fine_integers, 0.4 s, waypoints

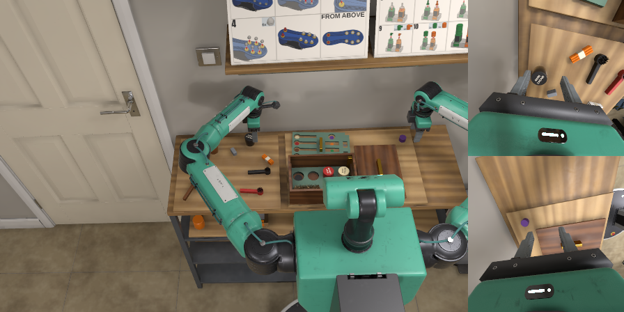R 633 -331 156, 0 0 -100, -100 2 0, 53. L 722 276 98, -1 0 -100, -100 2 1, 64. Base. Camera -534 214 1637, 59 8 -80, 1 -100 -9
63341,-33096,15629,22000,-22411,-50,5293,72171,27648,9831,21989,-22359,-90,6384,0,0,0

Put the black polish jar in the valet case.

63334,-33118,15629,21996,-22409,-49,5293,73525,30268,9073,22034,-22384,34,6384,0,4,1
